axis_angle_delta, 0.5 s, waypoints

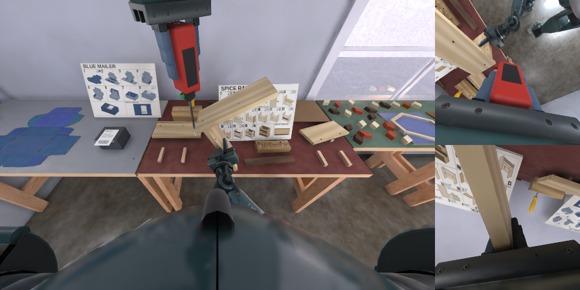R 527 -20 941, 99 1 -10, -6 87 -48, 16. L 404 64 1291, 0 0 -100, -71 70 0, 42. Base. Head 0 49. Camera 108 0 1403, 66 0 -75, 0 -100 0

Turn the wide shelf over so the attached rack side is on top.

right position: 0.2 0.6 -0.5; rotation: 0.98 -0.19 -0.06 23.3; gripper: 0.0
left position: -0.1 0.0 0.1; rotation: 0.12 -0.55 -0.83 0.2; gripper: 3.2
base: 0.1 0.0 0.0
head: 0.0 -0.1
